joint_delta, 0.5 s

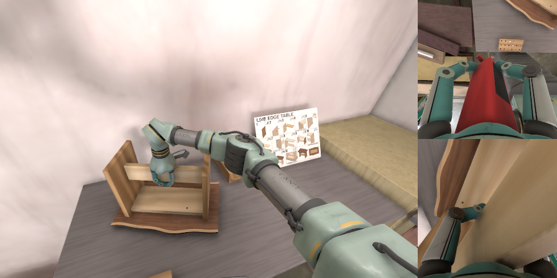R joints 80 6 -83 60 -136 109 40, 596 -14 1015, -2 2 -100, -93 38 2, 0, tips 0 -8 145, 5 2 145, -5 1 145. L joints 143 52 -108 108 -102 132 -52, 378 289 1361, 2 1 -100, 51 -86 0, 39, tips 0 24 145, 19 -17 146, -31 -9 146. Torso joints 497. Base. Head -19 35. Camera 115 -25 1549, 77 -27 -58, -32 -95 0

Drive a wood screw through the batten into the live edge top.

R504498499496499502498563t500471501i528518501m472518501 L498498498494499499495485t499468480i463523470m547523466 B500500500
